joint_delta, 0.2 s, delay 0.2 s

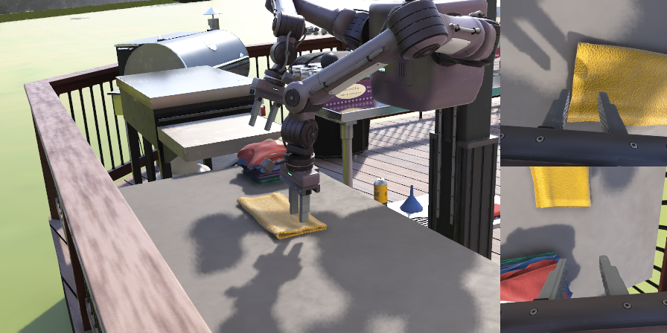R joints 130 54 -124 135 -68 -8 76, 440 -201 999, 41 0 -91, 91 0 41, 40. L joints 105 28 -127 96 -53 12 -21, 493 122 852, 0 -11 -99, 3 -99 11, 37. Torso joints 717. Base. Camera 1064 1260 1375, -35 -89 -30, -92 39 -7

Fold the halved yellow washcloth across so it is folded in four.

R503513497506499491491500 L478501509489497490474500 B500500500
